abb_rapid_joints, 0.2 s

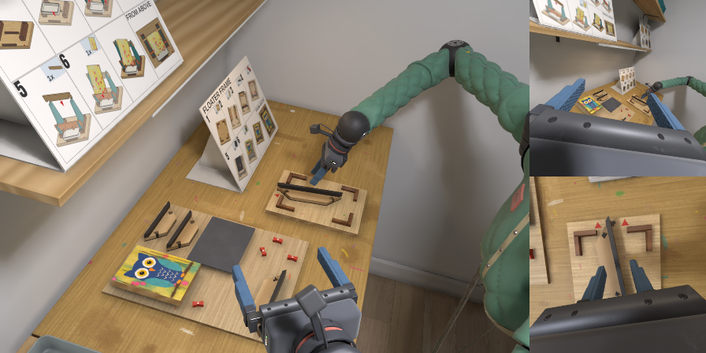R joints 79 71 -96 132 -124 68 59, 623 -310 89, 38 5 -92, 15 -99 0, 42. L joints 24 40 37 122 -72 85 -14, 568 484 508, 56 -83 -7, -82 -56 6, 110. Torso joints 671. Base. Camera 504 957 1008, 17 -78 -60, -95 -28 10
T_ROB_R: MoveAbsJ [78.9,70.6,-95.7,131.9,-123.5,68.1,59.4], vmax, fine, tool0;
T_ROB_R: g_MoveTo 42.4;
T_ROB_L: MoveAbsJ [23.5,39.7,36.6,122.4,-71.7,85.2,-14.2], vmax, fine, tool0;
T_ROB_L: g_MoveTo 110.0;
Set_torso [671.1];
Set_base [0.0,0.0,0.0];

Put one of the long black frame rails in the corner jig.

T_ROB_R: MoveAbsJ [77.4,69.9,-96.1,131.1,-125.3,67.2,60.0], vmax, fine, tool0;
T_ROB_R: g_MoveTo 28.4;
